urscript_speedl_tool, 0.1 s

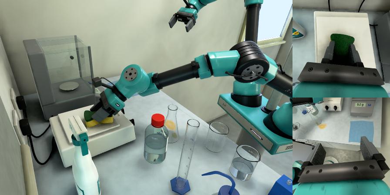R 182 185 1059, -55 61 -57, -74 -3 67, 94. L -160 412 565, -72 64 -27, -36 0 93, 35. Camera 543, 2 51 86, 100 -4 0

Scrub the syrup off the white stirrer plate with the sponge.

speedl(in_tool([0.000, 0.000, 0.000, 0.00, 0.00, 0.00]), a=5) # right
rq_move(0) # right
speedl(in_tool([0.000, -0.067, -0.003, 0.00, 0.00, 0.00]), a=5) # left
rq_move(166) # left
